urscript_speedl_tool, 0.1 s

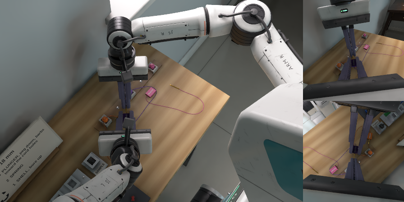R -55 874 404, 2 97 -26, -100 0 -6, 2. L -52 863 357, -4 64 77, 100 0 6, 19. Base. Camera 907, 2 90 43, 100 -2 0

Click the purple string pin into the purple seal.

speedl(in_tool([0.000, 0.000, 0.000, 0.00, 0.00, 0.00]), a=5) # right
rq_move(255) # right
speedl(in_tool([0.028, 0.005, 0.031, 0.00, 0.00, 0.00]), a=5) # left
rq_move(255) # left
set_base([0.000, 0.000, 0.00])
